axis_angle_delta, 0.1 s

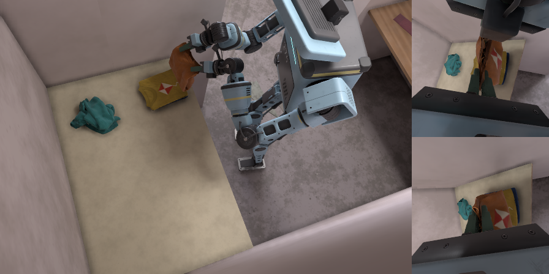R 526 -155 253, 72 -7 -69, -68 -30 -67, 8. L 480 -51 249, 73 -30 -61, -68 -30 -67, 7. Base. Camera 643 818 1670, -13 -35 -93, -99 7 11

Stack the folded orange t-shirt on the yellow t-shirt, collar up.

right position: 0.0 0.0 -0.1; rotation: -0.52 0.66 -0.54 0.1; gripper: 0.6
left position: 0.0 0.0 0.0; rotation: -0.32 0.78 -0.54 0.1; gripper: 0.6
base: 0.0 0.0 0.0
